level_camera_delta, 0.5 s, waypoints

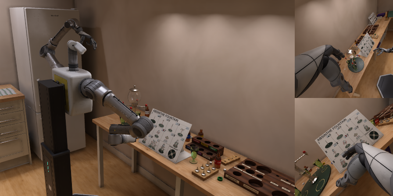R -94 857 1769, 2 35 94, 100 1 -2, 81, tips 11 2 134, 25 99 136, 7 99 135, -11 44 71. L -493 258 2156, 3 98 -18, -99 0 -14, 99, tips 9 6 133, 26 -109 135, 7 -109 135, -11 -44 72. Base. Camera 1782, 1 30 95, 100 -3 0

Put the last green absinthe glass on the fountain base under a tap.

R579502403500510500501i500500500m500499500r500500500 L500500500500500500501t500501500i500500500m500500500r500500500 B500500500
